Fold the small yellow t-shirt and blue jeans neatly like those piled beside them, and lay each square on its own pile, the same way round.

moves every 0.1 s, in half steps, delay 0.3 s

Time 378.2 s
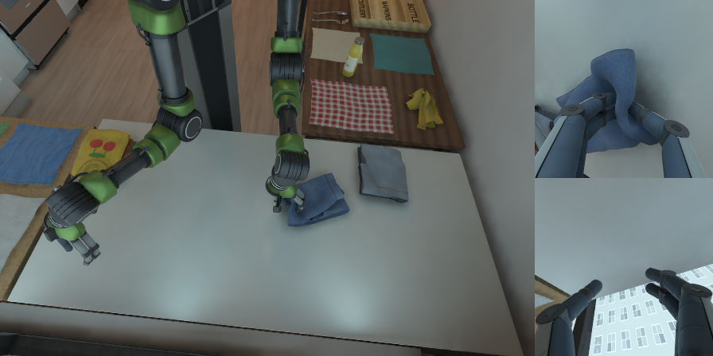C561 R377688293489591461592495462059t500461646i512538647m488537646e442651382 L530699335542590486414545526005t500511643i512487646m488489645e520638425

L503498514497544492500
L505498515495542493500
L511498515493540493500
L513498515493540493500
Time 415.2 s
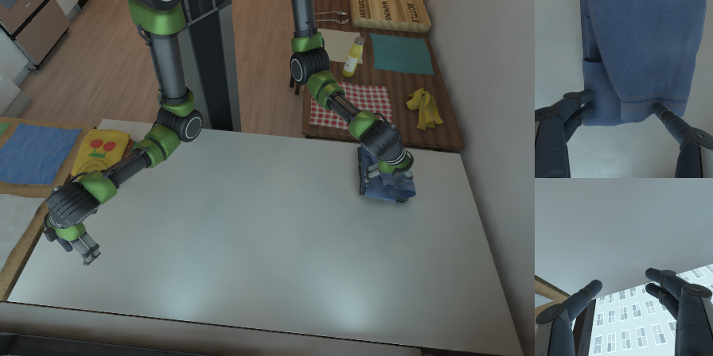C561 R377688293489591461592495462059t500461646i512538647m488537646e442651382 L604685352515599499598485486080t500549646i512452647m488451647e540639432

L518460506501500512500t500496500
L522470506501500512500m500504500
L524480506501500512500t500494500i500504500m500504500
L526490506501500512500t500499500i500501500m500502500
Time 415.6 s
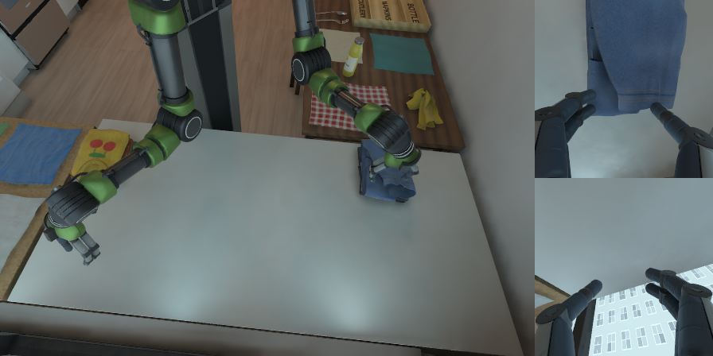C561 R377688293489591461592495462059t500461646i512538647m488537646e442651382 L606678353512599499598488486074t500545646i512455647m488454647e541638432

L526494504501500512500t500501500
L524500504501500510500
L522502504499500508500
L514502503
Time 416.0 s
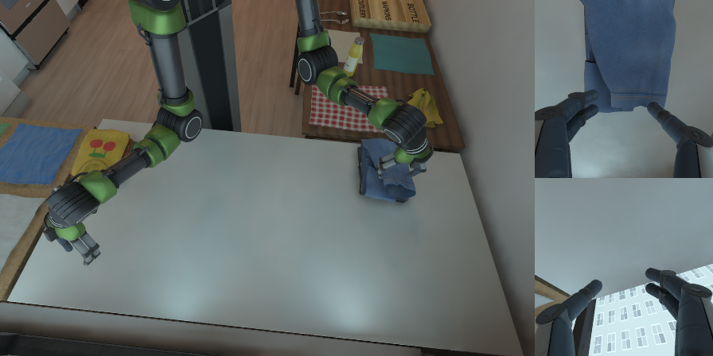C561 R377688293489591461592495462059t500461646i512538647m488537646e442651382 L609675353505600500599496486067t500542646i512458647m488457647e545636429

L508500503500500502500
hold
hold
hold
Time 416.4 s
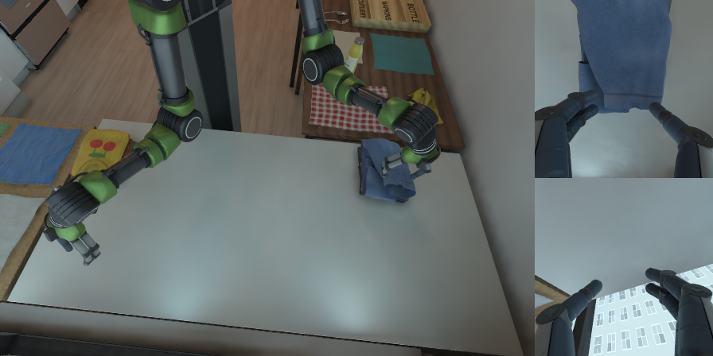C561 R377688293489591461592495462059t500461646i512538647m488537646e442651382 L612675353500600500599500486069t500544646i512458647m488457647e549634428

L500502502
L502508502
L502514500
L504518498
L504524498
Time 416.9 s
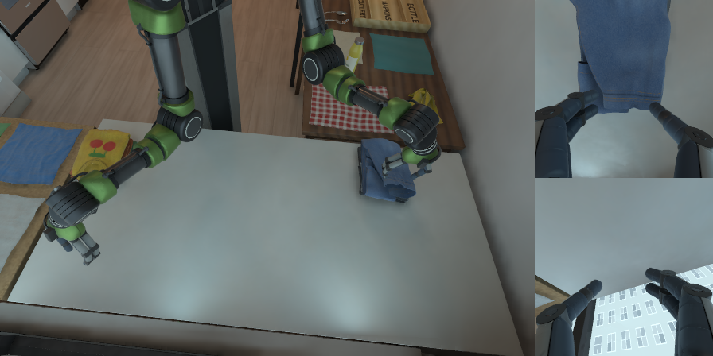C561 R377688293489591461592495462059t500461646i512538647m488537646e442651382 L613675353500600500599500486070t500544646i512458647m488457647e549634427

L504528500
L502530502
L500532502
L500532502
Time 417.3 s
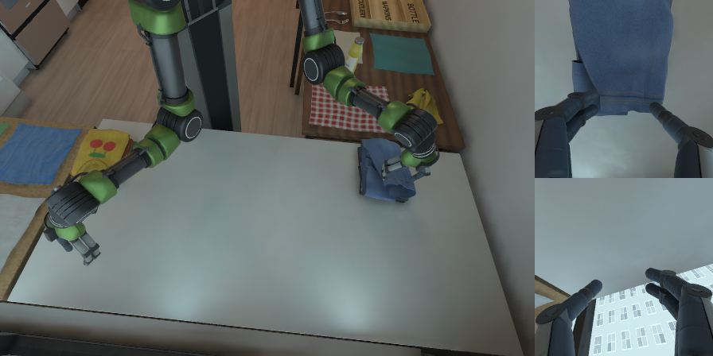C561 R377688293489591461592495462059t500461646i512538647m488537646e442651382 L613679353500600500599500486070t500544646i512458647m488457647e549633427

L498530502
L500528502
L500526502
L500520504
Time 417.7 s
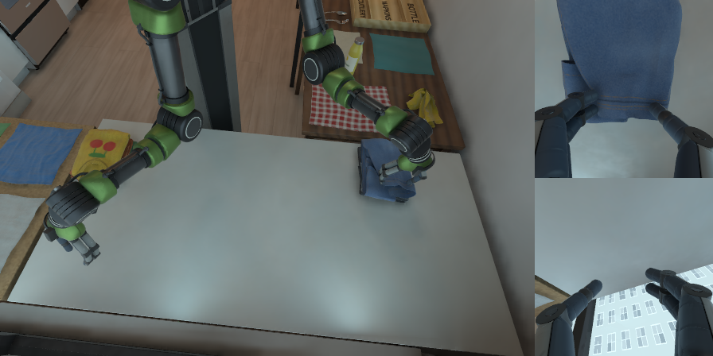C561 R377688293489591461592495462059t500461646i512538647m488537646e442651382 L614684353500600500599500486070t500544646i512458647m488457647e549633427

L500516504
Lm500500499
hold
Li500499500
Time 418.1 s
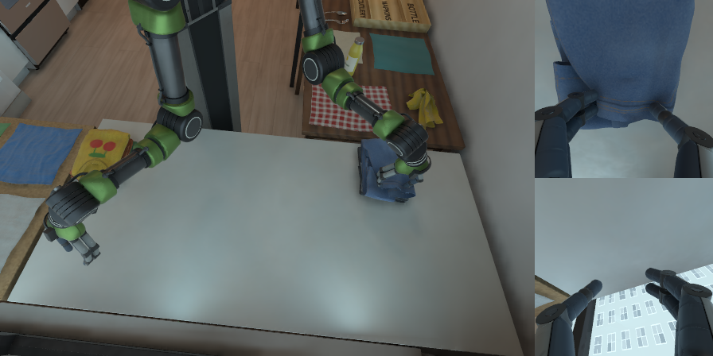C561 R377689293489591461592495462059t500461646i512538647m488537646e442651382 L614688353500600500599500486070t500544646i512458647m488457647e549634428

Lm500501500
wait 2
L500504502
L500508502
L500510502
Li500499500m500502501
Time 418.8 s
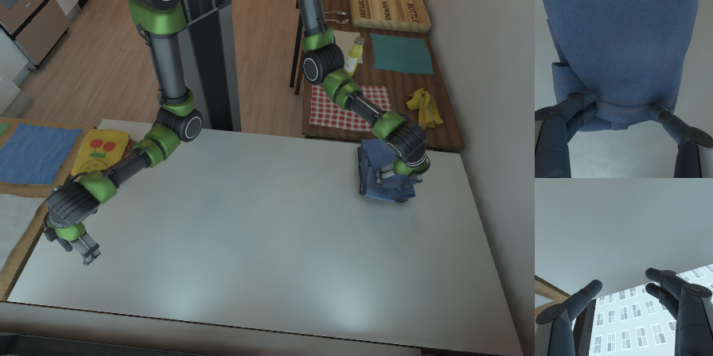C561 R377689293489591461592495462059t500461646i512538647m488537646e442651382 L613689353500600500599500486070t500544646i512457647m488456646e549634428

hold
hold
L500498504
L500488504
L500476504m500502500
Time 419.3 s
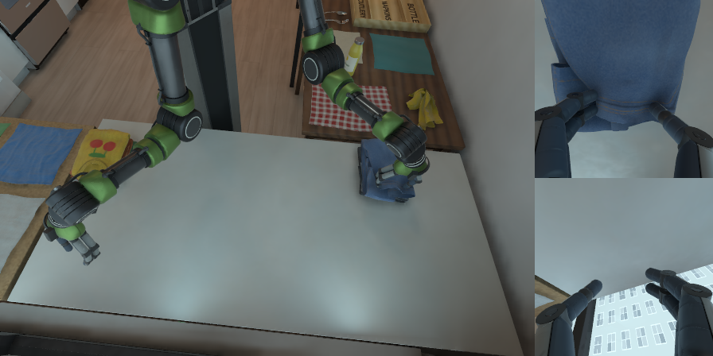C561 R377689293489591461592495462059t500461646i512538647m488537646e442651382 L613690353500600500599500486070t500544646i512457646m488457647e549633427

L500466504i500499501
L500456504
L499452506i500500501
L501448510i500501500m500499500
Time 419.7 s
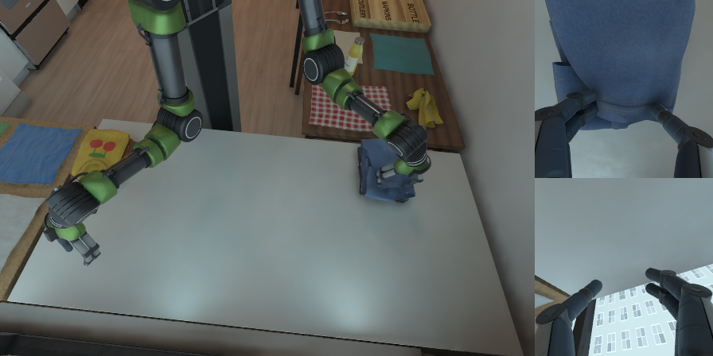C561 R377689293489591461592495462059t500461646i512538647m488537646e442651382 L614688353500600500599500486070t500544646i512457646m488457647e549634428

L502446516
L504446524
L505448535
L504454539
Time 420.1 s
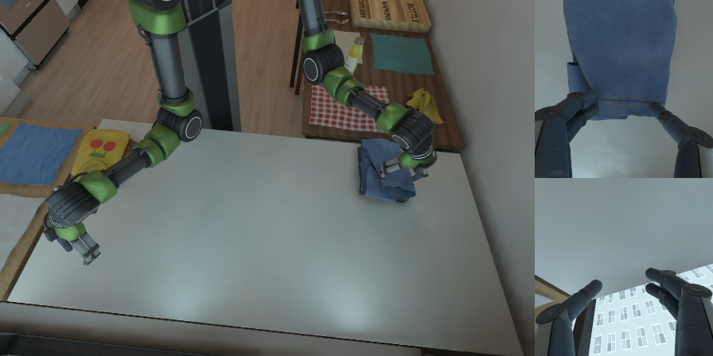C561 R377688293489591461592495462059t500461646i512538647m488537646e442651382 L614680354500600500599500486070t500544646i512456647m488458647e549634428

L506460543
L506468545
L506474545
L504482545
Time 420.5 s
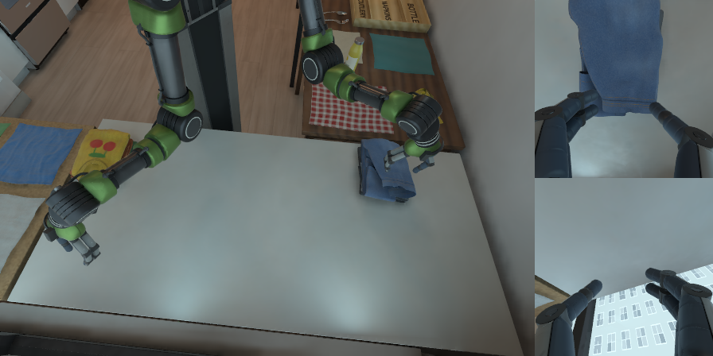C561 R377688293489591461592495462059t500461646i512538647m488537646e442651382 L614672359500600500599500486070t500544646i512457647m488457647e549635430

L506486545
L504490541
L503494536
L502496524
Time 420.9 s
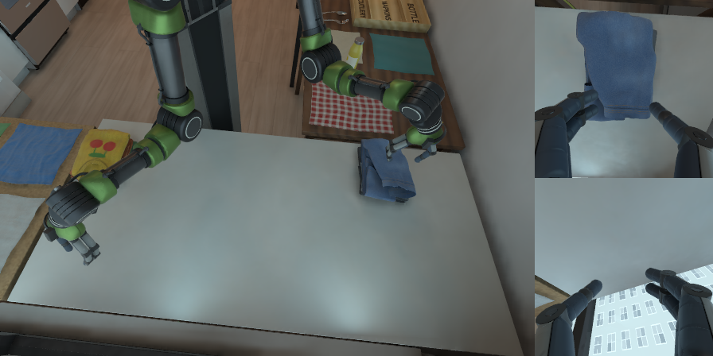C561 R377688293489591461592495462059t500461646i512538647m488537646e442651382 L615667366500600500599500486070t500544646i512457647m488457647e549637434

hold
hold
hold
L498502502t500504500i500496500m500495500
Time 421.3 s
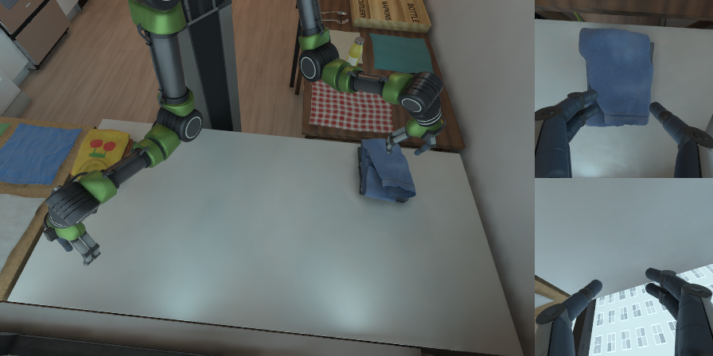C561 R377688293489591461592495462059t500461646i512538647m488537646e442651382 L616666371500600500599500486070t500544646i512457647m488457647e548639437

L496506502t500513500i500487500m500487500
L492512499t500518500i500482500m500482500
L490518499
L488524497
L486528497
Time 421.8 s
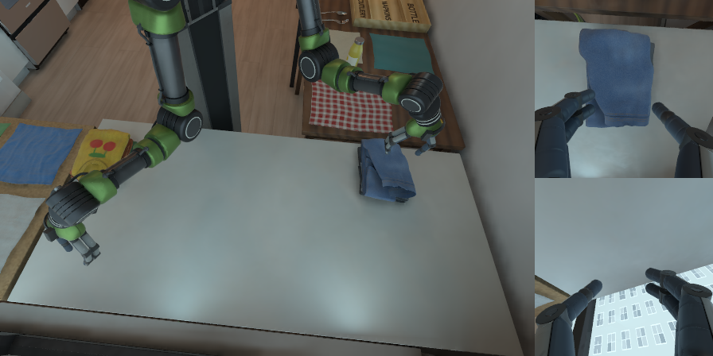C561 R377688293489591461592495462059t500461646i512538647m488537646e442651382 L616667371500600500599500486084t500552646i512450647m488450647e548639437

L486530497
L486532499
L490536499
L492538499
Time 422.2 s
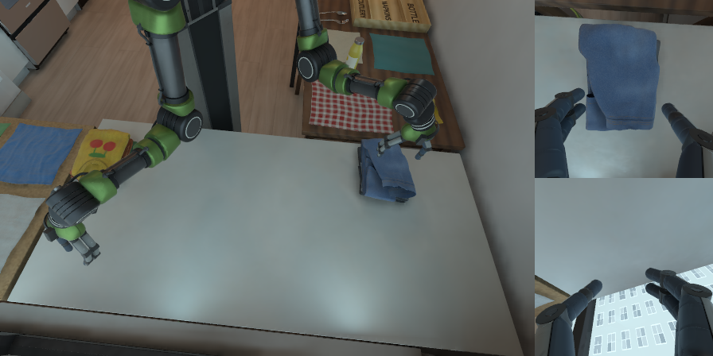C561 R377688293489591461592495462059t500461646i512538647m488537646e442651382 L614671370500600500599500486106t500562646i512439647m488439647e546640438

L494540501
L498538500
L498538502
L500538502
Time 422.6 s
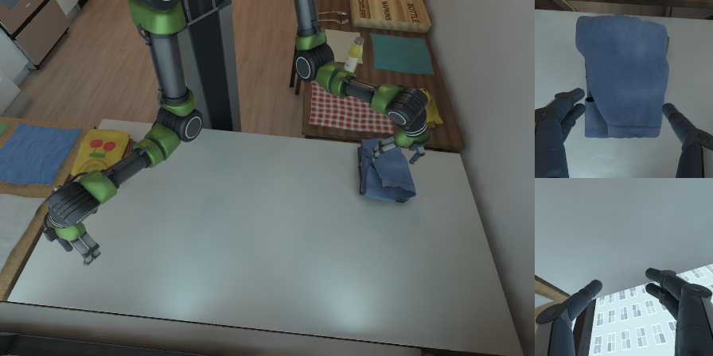C561 R377688293489591461592495462059t500461646i512538647m488537646e442651382 L612678369500600501599500486106t500563646i512439647m488439647e545641439

L498536502
L500534502
L498530502
L500526504
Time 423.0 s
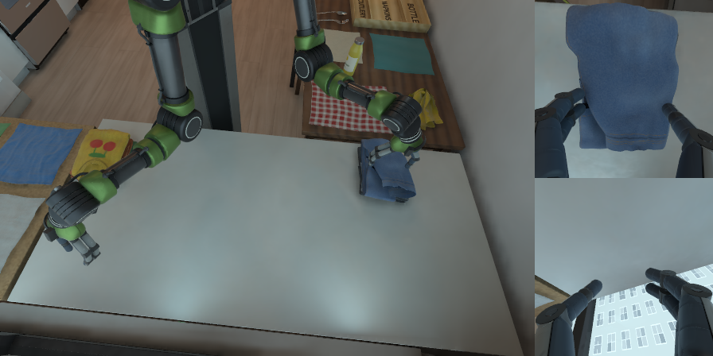C561 R377689293489591461592495462059t500461646i512538647m488537646e442651382 L612683369500600500599500486106t500563646i512439647m488439647e544642440

L500520504
L500516502
L500510502
Lt500501500m500499500
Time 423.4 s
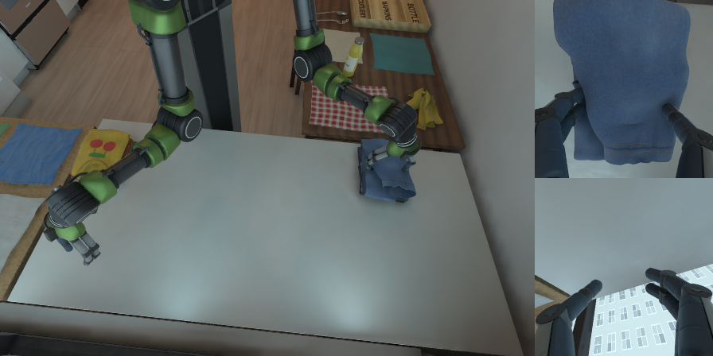C561 R377688293489591461592495462059t500461646i512538647m488537646e442651382 L612689369500600500599500486107t500563646i512439647m488439647e543642441

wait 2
Lm500501500
hold
Lt500500499i500499499
hold
Lm500502500
hold
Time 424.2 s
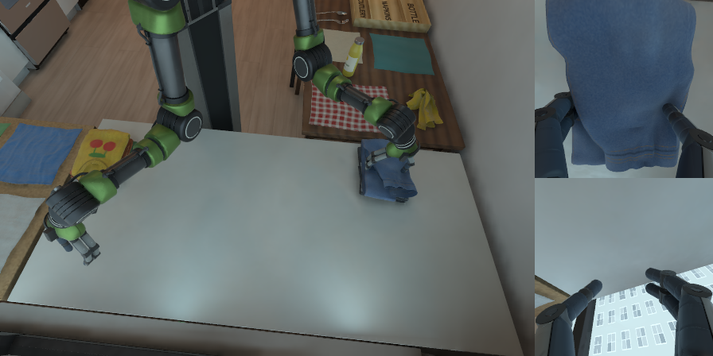C561 R377689293489591461592495462059t500461646i512538647m488537646e442651382 L612691369500600500599500486108t500563645i512438646m488437646e543642441

L500496502
L500492502t500503500i500498500m500500501
L498488504t500506501i500495501m500497501
L494486503t500503501i500498501m500499501
L492488503t500508500i500494500m500493500
L490486503i500497500m500495500
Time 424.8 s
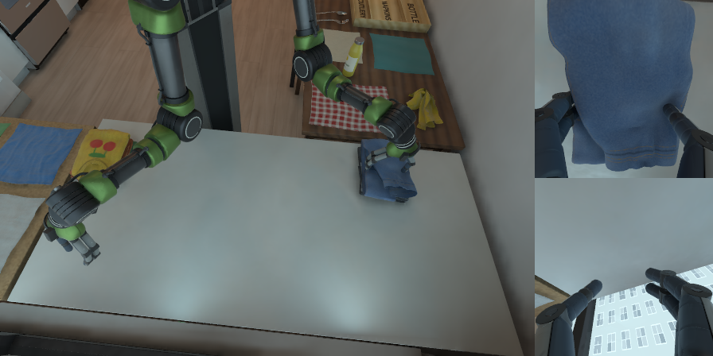C561 R377689293489591461592495462059t500461646i512538647m488537646e442651382 L612690369500600500599500486110t500564645i512437646m488437646e543642441

L488486503t500508500i500493500m500492500
L488484503t500504500i500495500m500495500
L490482503
L494476503
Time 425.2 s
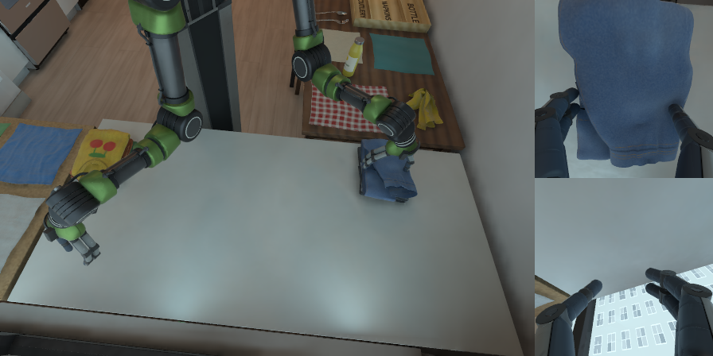C561 R377688293489591461592495462059t500461646i512538647m488537646e442651382 L610688369500600500599500486125t500573645i512430646m488430647e543642441

L496472504
L498470502
L500468502
L500464504
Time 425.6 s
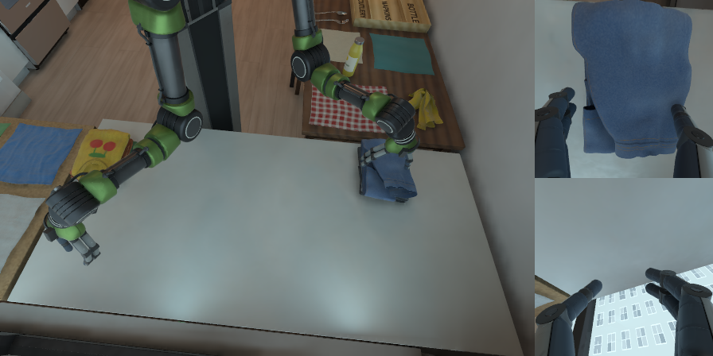C561 R377688293489591461592495462059t500461646i512538647m488537646e442651382 L609685370500600500599500486126t500576645i512426646m488426647e542643442

L500460504
L499456506
L499456508
L501452512
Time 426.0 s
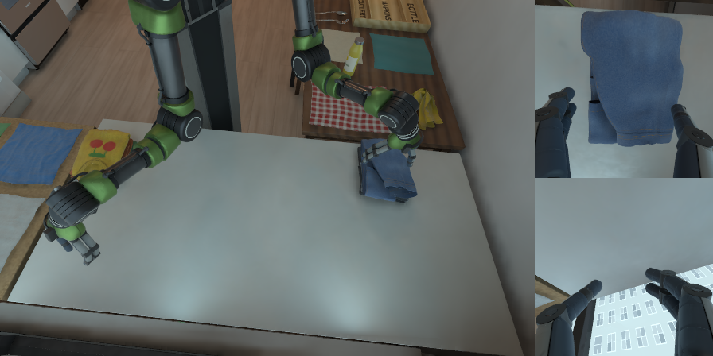C561 R377689293489591461592495462059t500461646i512538647m488537646e442651382 L609680370500600500599500486126t500576645i512426646m488426647e542642441

L504452518
L506450525
L507452531
L507454533
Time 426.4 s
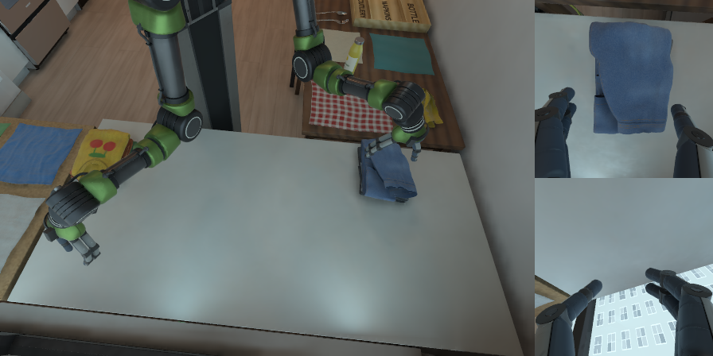C561 R377689293489591461592495462059t500461646i512538647m488537646e442651382 L609672371500600500599500486126t500576645i512426646m488426647e543642440

L507460537
L505464537
L504470539
L504474539
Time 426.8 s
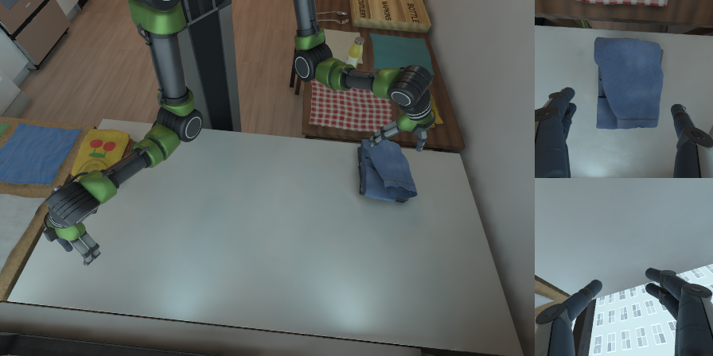C561 R377688293489591461592495462059t500461646i512538647m488537646e442651382 L610664375500600500599500486126t500576645i512426646m488426647e544642441

L504478541
L504480539
L505482537
L503486532
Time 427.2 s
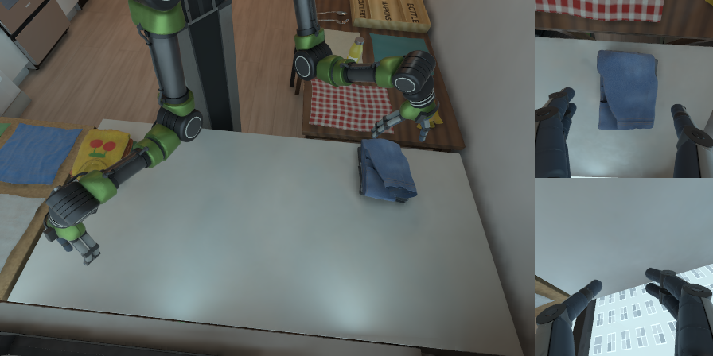C561 R377688293489591461592495462059t500461646i512538647m488537646e442651382 L611659381500600500599500486126t500576645i512426646m488426647e544642443

L502492524
hold
hold
hold
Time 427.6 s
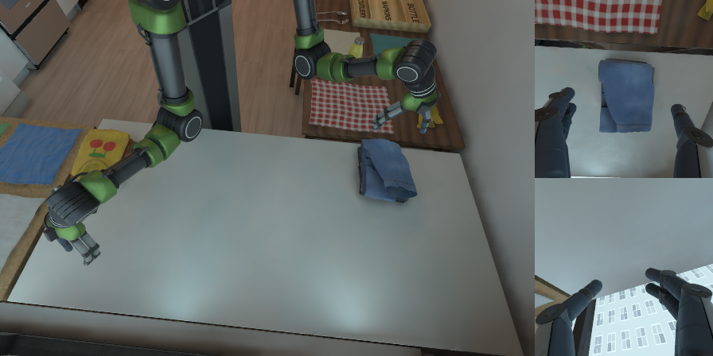C561 R377688293489591461592495462059t500461646i512538647m488537646e442651382 L611657387500600500599500486126t500576645i512426646m488426647e544643445

hold
R500496502t500493500i500508500m500508500 L500496502
R500492502t500484500i500516500m500516500 L500496504498500500500
R502486504t500477500i500523500m500523500 L498492504
R502482504t500477500i500525500m500525500 L497490506496500498500
R503476506t500481500i500519500m500519500 L495486506494500497500
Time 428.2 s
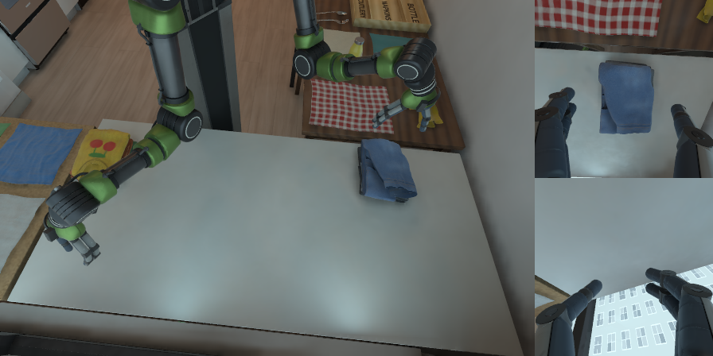C561 R377688293489591461592495462062t500460646i512539647m488539647e442651382 L612656388500600500599500486126t500576645i512426646m488426647e544644446

R503472506t500487500i500513500m500513500 L495482508492500497500
R503468506t500491499i500508499m500508499 L495480508492500497500
R503466506 L495480508492500495500
R505464507m500502500 L495478508492500495500
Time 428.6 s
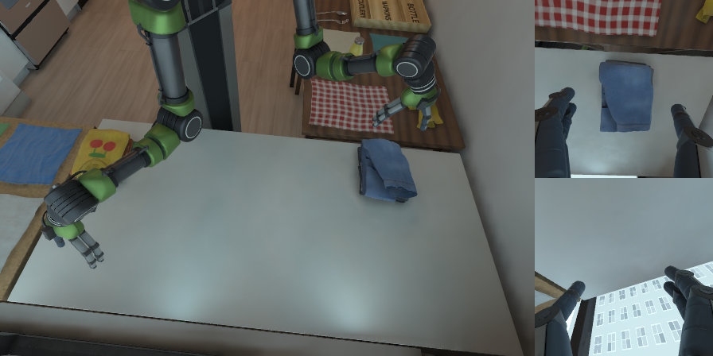C561 R377686293489591461592495462116t500434646i512566647m488566647e442651382 L611655388501600499599499486126t500576645i512426646m488426647e544644446

R506462505 L495478510492502495500
R505462507 L495478510492502495500
R503464506 L495478510492500497500
R503466506 L495478508492500497500
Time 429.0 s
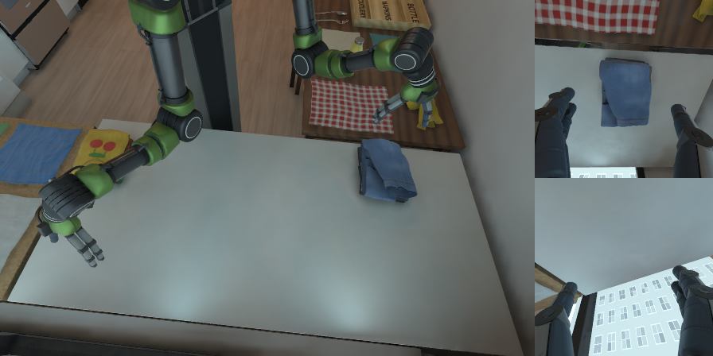C561 R378681294489591461592495462126t500425645i512574646m488574646e442651382 L611652389503600495599497486126t500576645i512426646m488426647e543644448

R504468504 L495480508492500497500
R504472504 L495484508494500497500
R502474504 L497486506494500497500
R502480504 L497488506496500498500
